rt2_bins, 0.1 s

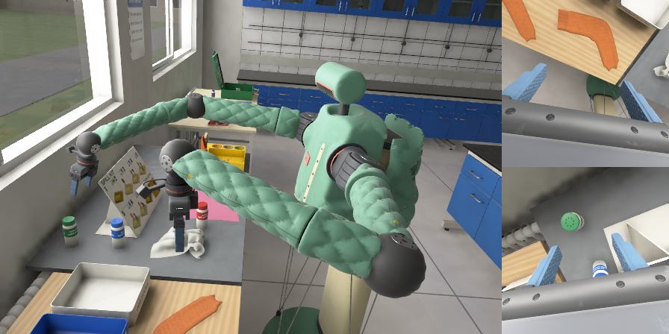R 1059 -143 262, 27 -11 -96, -38 -92 -1, 76. L 673 442 436, 1 0 -100, 0 -100 0, 110. Base. Camera 673 1207 978, -20 -89 -42, -98 19 8

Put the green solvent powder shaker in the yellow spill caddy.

0 130 130 124 127 130 128 58 128 128 128 128 128 128 0 128 128 128
